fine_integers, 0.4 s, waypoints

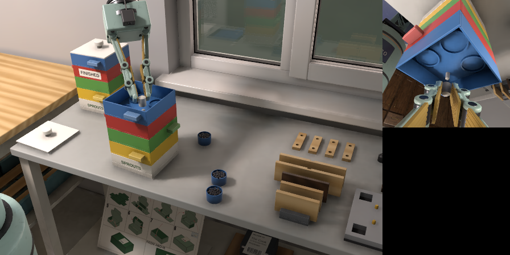R 511 -136 237, -53 -47 -70, 67 -74 0, 19. Base. Camera -321 -714 739, 76 39 -52, 44 -90 -3
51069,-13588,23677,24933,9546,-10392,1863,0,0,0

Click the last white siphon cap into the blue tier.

50989,-13524,23430,24935,9551,-10393,44,3,-3,0
